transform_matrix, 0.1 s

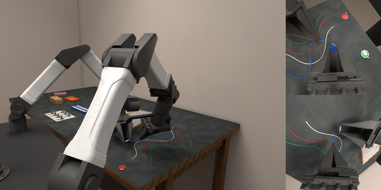R 428 -25 45, 5 44 -89, 22 87 44, 0. L 395 23 31, -23 -63 -74, -95 30 5, 24. Camera -28 -618 394, 60 77 -23, 79 -61 1
right matrix: -0.975 0.216 0.046 0.428 0.214 0.870 0.445 -0.025 0.056 0.444 -0.894 0.045; gripper: 0.000
left matrix: -0.192 -0.954 -0.230 0.395 -0.719 0.296 -0.629 0.023 0.668 0.045 -0.743 0.031; gripper: 0.024

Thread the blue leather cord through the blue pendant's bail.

right matrix: -0.976 0.213 0.046 0.426 0.211 0.870 0.445 -0.018 0.055 0.444 -0.894 0.047
left gripper: 0.023
